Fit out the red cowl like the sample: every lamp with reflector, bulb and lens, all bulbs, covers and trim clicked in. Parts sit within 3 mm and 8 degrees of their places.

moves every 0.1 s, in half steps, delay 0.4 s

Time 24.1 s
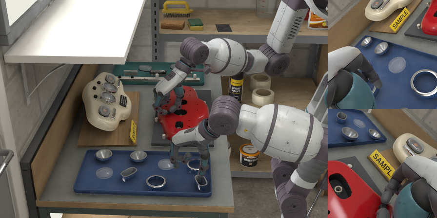C528 R499715644497600499410497456002t524541634i527572636m509555581e611696722 L514711551500600500588500452041t522484653i521400655m508446593e645674515

Rm500500508
R500498500i500500499m500500506
R500496500
R500492500
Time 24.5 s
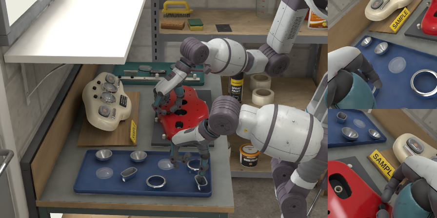C528 R499715644497600499410497456007t524538634i527576636m509554583e611696722 L514711551500600500588500452041t522484653i521400655m508446593e645674515

R500490500500500498500
R498490500502500494500
R496492500502500494500
hold
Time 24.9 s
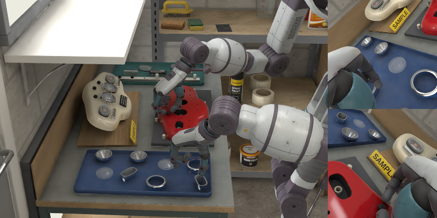C528 R499715644497600499410497456006t524539634i526577635m509554592e611696722 L514711551500600500588500452041t522484653i521400655m508446593e645674515

hold
hold
hold
Rt500504499i500497500
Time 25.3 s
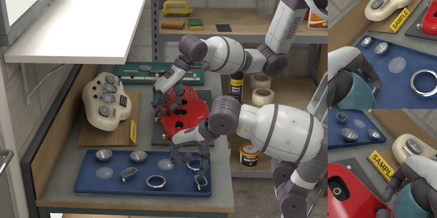C528 R499713644500600500410500456006t524539634i526577635m509554592e608695721 L514711551500600500588500452041t522484653i521400655m508446593e645674515

Rt500505499i501495500
hold
Rt500503500i501495500
Rt500502500i500496500
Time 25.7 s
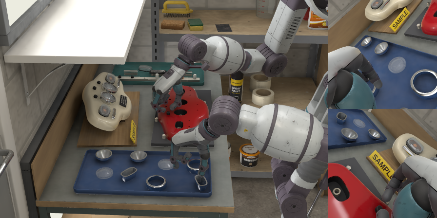C528 R499713644500600500410500456006t524539634i526577635m509554592e608695721 L514711551500600500588500452041t522484653i521400655m508446593e645674515

Rt500503500i500496500
Rt500503500i500495500
Rt499504500
R500502500t499504500
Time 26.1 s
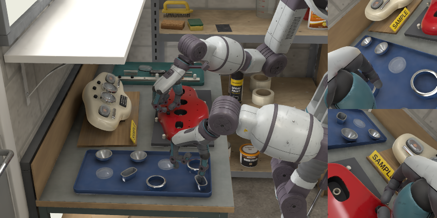C528 R499713644500600500410500456000t524544633i528571635m509554592e608695721 L514711551500600500588500452041t522484653i521400655m508446593e645674515

R500506498t500504500
R500512498t501501499i501497499
R500522500t501501499m500500497
R500528502m500500496
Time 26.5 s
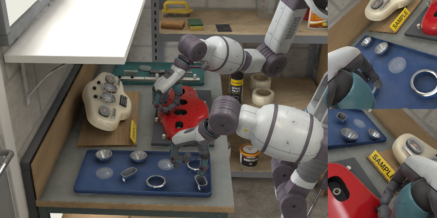C528 R499713644500600500410500456000t524547633i528566635m509554592e608695721 L514711551500600500588500452041t522484653i521400655m508446593e645674515

R502538502t501509496i501492496
R504544500t502516492i502486492m500500496
R502546500t503519491i503483491m500500496
R502548502m500500496
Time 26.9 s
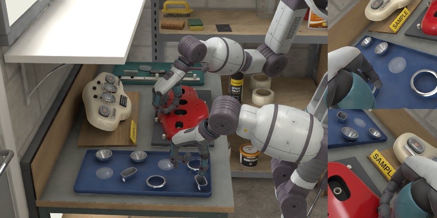C528 R499714644500600500410500456000t524549633i528565634m509554592e609695721 L514711551500600500588500452041t522484653i521400655m508446593e645674515

Rm500500496
Rm500500496
Rm500500496
Rm500501497
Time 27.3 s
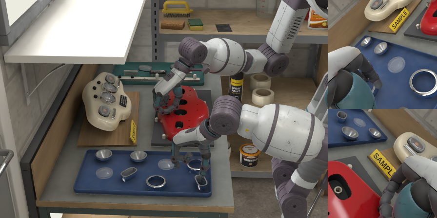C528 R499715644499600499410499456000t523549630i529564632m509554586e609695721 L515711551500600500588500452041t522484653i521400655m508446593e645673515

R500540502t503516494i502486494m500501500
R500528502t502506498i500496499m500500505
R500514500t501495502i498509503m500498509
R500502500t501490503i498513503m500499510
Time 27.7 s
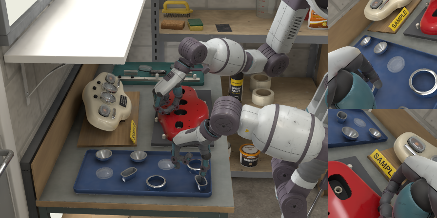C528 R499716644499600499410499456000t523549630i529564632m509554581e609695721 L515711551500600500588500452041t522484653i521400655m508446593e645674515

R500492502t501489504i498512504
R500484502t501489504i498510504m500501504
R500486502i499503501m500501502
R500494500t500499500
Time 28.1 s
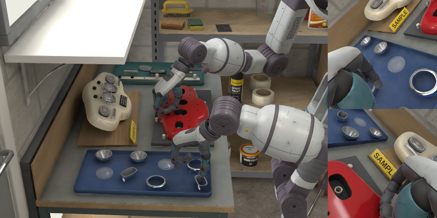C528 R499716644500600500410500456000t523549630i528565631m509554585e609696721 L515711551500600500588500452041t522484653i521400655m508446593e645674515

Rt499502499i500499499
Ri500499500
R502502500t500502500
hold
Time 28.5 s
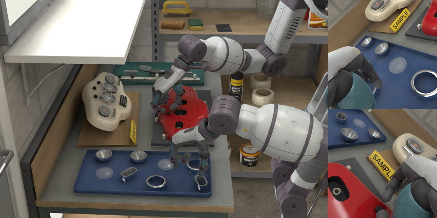C528 R499713644500600500410500456009t525537634i526578636m509554592e608696721 L514711551499600500588500452041t522484653i521400655m508446593e645674514

hold
R502504500
hold
R502504500
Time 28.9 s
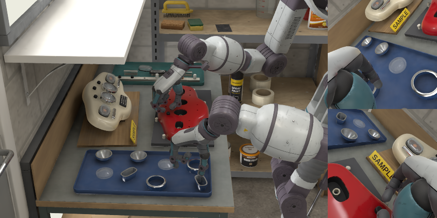C528 R499713644500600500410500456006t524539633i526577636m509554593e608695721 L514711551499600500588500452041t522484653i521400655m508446593e645674514

R502502500
hold
R500502504t500498500i500502500
R499500520t500497500
R497498542i500502500
R493494572500502500500
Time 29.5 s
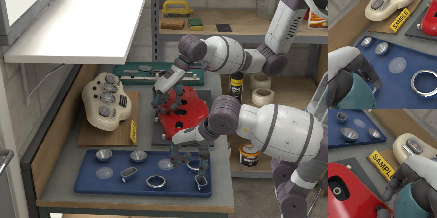C528 R499713644500600500410500456006t524539633i526577636m509554593e608695721 L514711551500600500588500452041t522484653i521400655m508446593e645674514

R490492596
R487492609500502500500
R486492613
R484494613500502498500
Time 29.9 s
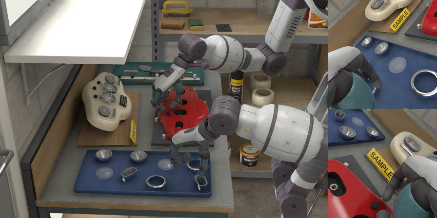C528 R499713649500600501410500456009t524537633i526579636m509554593e609695724 L514711551500600500588500452041t522484653i521400655m508446593e645674514

R483494611500504498500
R481496611
R479498611500502500500e512474555
R475500611500502500500
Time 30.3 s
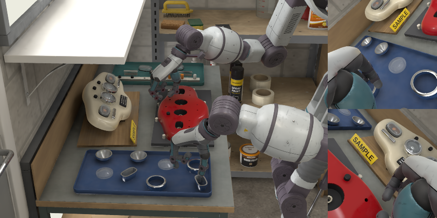C528 R496710673500600500409500457010t524537633i526579636m509554593e613689743 L514711551500600500588500452041t522484653i521400655m508446593e645674515

R473502610500504500500
R467502608
R463508606
R453512601500502500500
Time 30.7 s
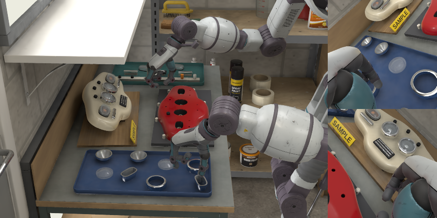C528 R493709693500600500409500459010t524537633i526579636m509554593e614684752 L514711551500600500588500452041t522484653i521400655m508446593e645674515

R445514597502504500500
R438520590
R430524586
R427526577500502500500
